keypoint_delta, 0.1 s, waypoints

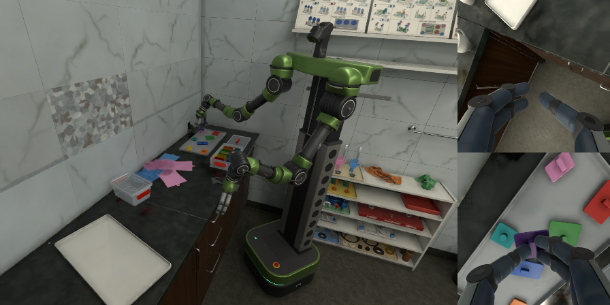R -183 762 1879, 2 100 2, 89 -2 46, 5, tips 0 -12 145, 12 10 147, -12 10 146. L 5 717 821, -29 84 -46, -7 47 88, 12, tips 0 15 145, 12 -14 147, -12 -14 146. Base. Camera 866, 3 46 89, 100 -6 0

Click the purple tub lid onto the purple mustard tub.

R529489439504499500477499513t500509496i500493497m500492497 L499499500502502501501502500t500500500i500500500m500500500 B500500500
